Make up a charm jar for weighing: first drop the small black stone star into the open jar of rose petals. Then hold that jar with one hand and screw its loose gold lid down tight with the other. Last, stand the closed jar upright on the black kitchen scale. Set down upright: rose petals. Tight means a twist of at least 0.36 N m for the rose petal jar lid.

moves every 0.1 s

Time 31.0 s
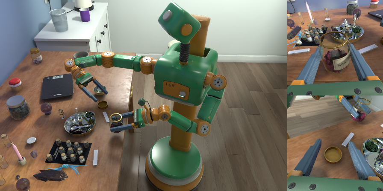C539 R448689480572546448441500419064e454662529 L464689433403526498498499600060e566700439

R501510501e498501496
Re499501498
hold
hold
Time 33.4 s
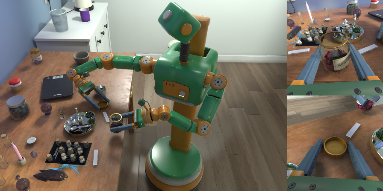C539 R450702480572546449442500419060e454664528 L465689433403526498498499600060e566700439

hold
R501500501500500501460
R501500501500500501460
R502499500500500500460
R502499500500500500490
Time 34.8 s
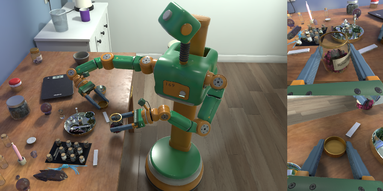C539 R449702480572547449442500419051e454664528 L464689433403526498498499600060e566700439

R503499500
hold
hold
hold
R502493500
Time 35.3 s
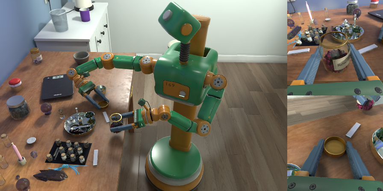C539 R450702480572547449442500419051e454664528 L465689433403526498498499600060e566700439

R502484500
R505471496498500497500
R508461491496500494500
R512456484493499491500
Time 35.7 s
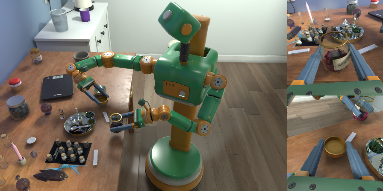C539 R451691478574543448442501419051e454662529 L464689433403526498498499600060e566700439

R515454478491499488500
R517453475490499486500
R517452475490499485500
R516453476490499485500
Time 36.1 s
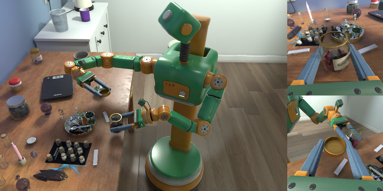C539 R457671467580522445443501418051e453661526 L464689433403526498497499600060e566700439

R515453476490499485500
R515452475490499485500
R515452475490499485500
R515453476490500485500
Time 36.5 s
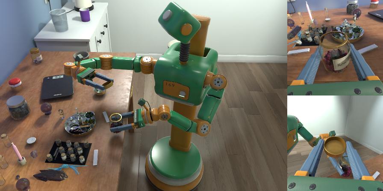C539 R463651456584498445445501416051e452661520 L464689433403526498497499600060e566700439

R514454477490500485500
R512459480492500487500e499497488 Le498499500
R510465483493500489500
R507475488495500492500
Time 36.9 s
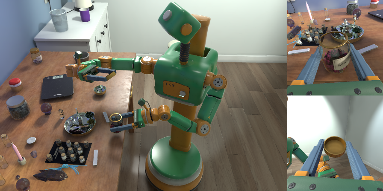C539 R468633447582476448446500416051e451660516 L464689433403526498498499600060e566700439

R505485493498500494500
R503493497508497491500 L501497502500501500500
R502498499520493486500 L501493503500503500500
R501499500531488481500 L500488505500505500500
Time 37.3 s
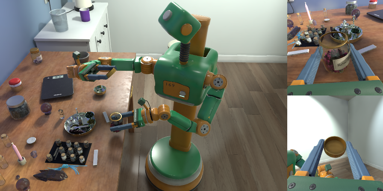C539 R469629444580471448452519414051e451660514 L464688434403526500500499600060e565699438

R502500500537486477500 L499484507500506500500
R502500501540485475500 L499479508500508501500
R502499501541485475500 L499475510500510501500
R502499501541485475500 L499473511500512500500
